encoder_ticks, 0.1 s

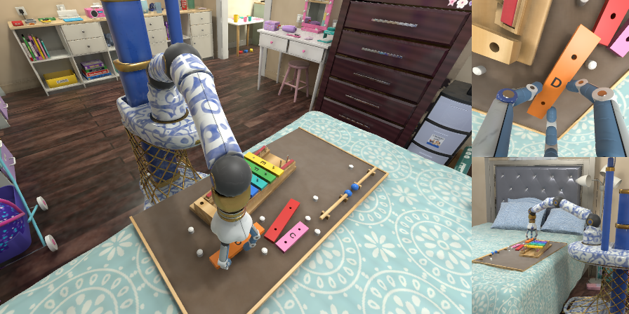R joints 14 62 -6 53 7 65 -18, 657 -181 61, 1 1 -100, 100 -4 0, 47, tips 0 -23 149, 29 20 147, -30 20 145. Torso joints 416. Base. Camera 872 -377 597, -56 53 -64, 68 73 1
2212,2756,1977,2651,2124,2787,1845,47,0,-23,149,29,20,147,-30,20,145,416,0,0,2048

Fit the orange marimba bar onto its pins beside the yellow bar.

2212,2752,1977,2652,2124,2791,1845,32,0,-10,144,29,13,146,-30,14,144,417,0,0,2048
